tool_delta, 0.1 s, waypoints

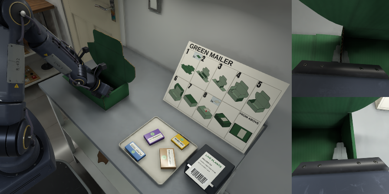R -149 678 740, 52 79 33, 72 -20 -66, 0. L -281 693 898, 36 86 37, 73 -1 -68, 2. Base. Camera 711, 0 68 73, 100 -1 0

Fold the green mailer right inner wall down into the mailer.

R499514502499501500501 L495497511502500499498 B500500501
